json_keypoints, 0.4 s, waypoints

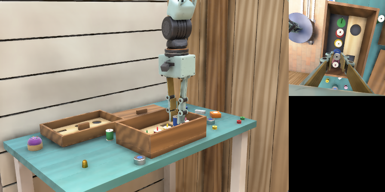R 328 -626 94, 0 0 -100, 67 -75 -1, 29. Base. Camera 442 604 484, 1 -97 -24, -100 0 -2
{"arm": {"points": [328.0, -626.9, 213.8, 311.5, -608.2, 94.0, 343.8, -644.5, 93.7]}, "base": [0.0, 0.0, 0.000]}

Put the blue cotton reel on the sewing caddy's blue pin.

{"arm": {"points": [327.6, -625.7, 183.8, 312.6, -609.3, 63.7, 342.6, -643.5, 63.9]}, "base": [-0.1, 0.2, 0.000]}
